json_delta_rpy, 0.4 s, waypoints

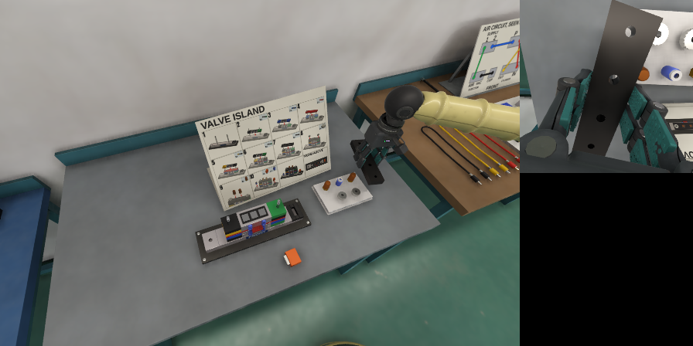R 476 -640 932, 1 1 -100, 78 63 1, 46. Base. Camera 527 -21 1544, 30 -49 -82, -85 -53 2

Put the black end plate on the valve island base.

{"arm": {"position": {"x": 60.2, "y": 140.5, "z": 73.4}, "rotation": {"roll": 0.2, "pitch": 0.2, "yaw": -25.8}, "grip": 0.32}}
